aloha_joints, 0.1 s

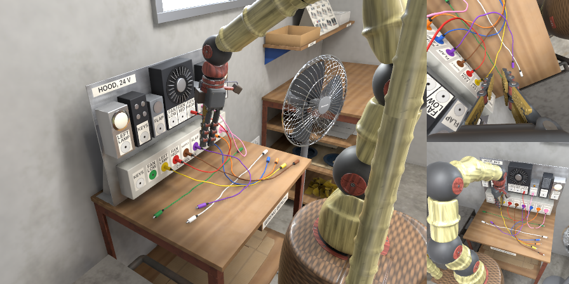R joints 5 -11 25 109 6 47 -68, 496 -15 219, 16 7 -98, -85 52 -11, 19. Torso joints 169. Camera -63 692 679, 53 -71 -47, -81 -58 -4
[0.082, -0.195, 0.440, 1.910, 0.109, 0.826, -1.179, 0.15, 0.169]

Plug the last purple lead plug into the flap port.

[0.023, -0.188, 0.454, 1.931, 0.143, 0.864, -1.286, 0.15, 0.169]
